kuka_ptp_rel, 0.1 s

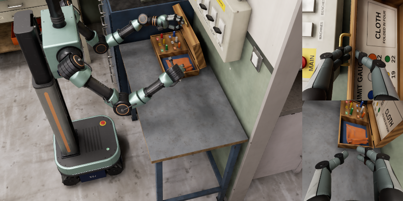R joints 37 18 89 63 -101 11, 610 -181 961, 24 71 -67, 94 0 34, 20, tips 0 -19 146, 12 18 146, -12 18 147. L joints 26 -2 93 52 -37 -48, 735 113 1047, 87 -49 6, 7 0 -100, 6, tips 0 12 146, 12 -10 147, -12 -12 147. Torso joints 635. Base. Camera 192 -1444 2267, 14 63 -76, 97 -24 -3

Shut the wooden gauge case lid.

R: PTP_REL {A1 0.02, A2 -0.02, A3 -0.06, A4 -0.03, A5 0.00, A6 -0.03}
L: PTP_REL {A1 0.02, A2 0.01, A3 -0.06, A4 0.03, A5 0.01, A6 -0.02}
L: GRIP(10.4)
L: SET_thumb({thumb_x 0.0, thumb_y 1.5, thumb_z -0.3})
L: SET_index({index_x 0.0, index_y -1.6, index_z -0.2})
L: SET_middle({middle_x 0.0, middle_y -1.7, middle_z -0.4})
